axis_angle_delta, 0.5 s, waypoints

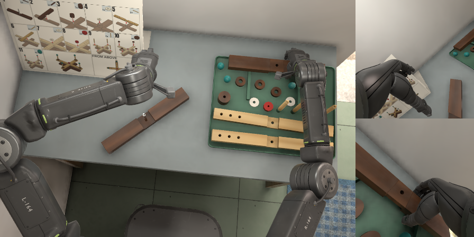R 720 -318 33, 0 0 -100, 100 1 0, 58, tips 13 4 105, 18 74 106, 3 75 105, -10 75 102, -23 76 91. L 559 103 246, 0 0 -100, -100 0 0, 81, tips 13 10 103, 18 -89 104, 3 -90 105, -11 -90 102, -24 -88 86. Base. Camera 222 -8 1130, 25 3 -97, 12 -99 0

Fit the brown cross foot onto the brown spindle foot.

right position: -0.1 0.0 0.1; gripper: 5.3; thumb: 0.0 0.3 0.0; index: 0.0 -0.4 0.0; middle: 0.0 -0.5 0.0; ring: 0.0 -0.5 0.0; little: 0.0 -0.6 0.0
left rotation: -0.48 -0.87 0.07 0.1
